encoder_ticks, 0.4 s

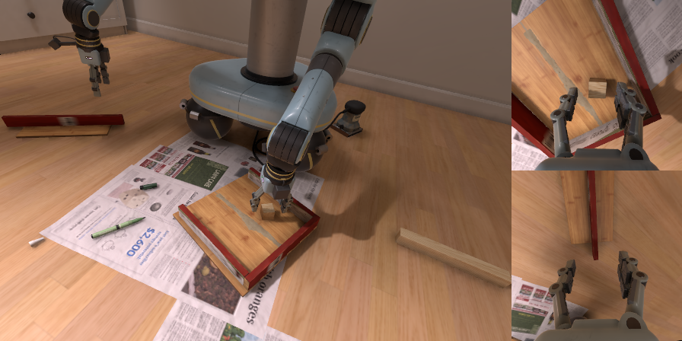R joints -7 42 93 29 -62 -120, 262 -521 159, -5 -19 -98, -78 -61 16, 70. L joints 23 -4 67 1 -69 37, 370 185 51, -14 -9 -99, -60 80 1, 64. Torso joints 6. Camera 792 289 526, -72 -26 -64, -42 90 11
1969,2527,3111,2373,1346,685,70,2307,2000,2805,2058,1261,2464,64,6

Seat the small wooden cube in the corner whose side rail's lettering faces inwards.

1969,2527,3111,2373,1346,685,70,2330,2005,2737,2075,1300,2450,28,6
